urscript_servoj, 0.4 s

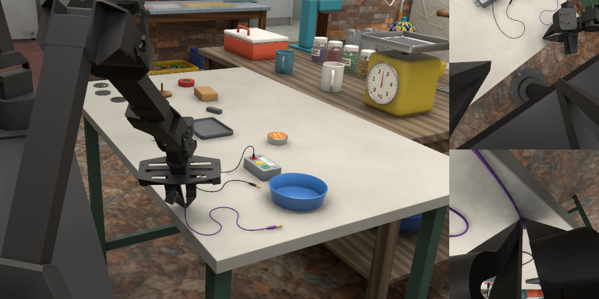R joints 55 32 97 6 22 -18, 360 -22 15, 24 42 -88, -92 38 -7, 4. L joints 48 -13 102 4 63 -176, 309 175 294, 27 -39 -88, -69 -71 10, 66. Camera 102 -871 494, 34 86 -38, 93 -36 3
servoj([0.9663, 0.5550, 1.7006, 0.1040, 0.3874, -0.3154]) # right
rq_move(240) # right
servoj([0.8374, -0.2308, 1.7780, 0.0645, 1.0996, -3.0648]) # left
rq_move(0) # left

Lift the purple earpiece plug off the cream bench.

servoj([0.9755, 0.5497, 1.7012, 0.0206, 0.3873, -0.1709]) # right
rq_move(255) # right
